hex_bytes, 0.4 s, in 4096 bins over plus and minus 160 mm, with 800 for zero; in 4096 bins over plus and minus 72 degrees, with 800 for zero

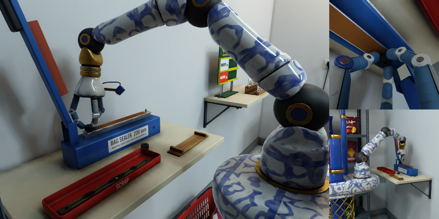R -238 235 631, -10 99 -13, -42 -16 -90, 20, tips 0 -17 144, 18 2 144, -12 16 144. Base. Camera 1194, 0 29 96, 100 1 0

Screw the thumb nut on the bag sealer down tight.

8008018057FE803B47F668008008007E484F8067D27AF7F9800800800
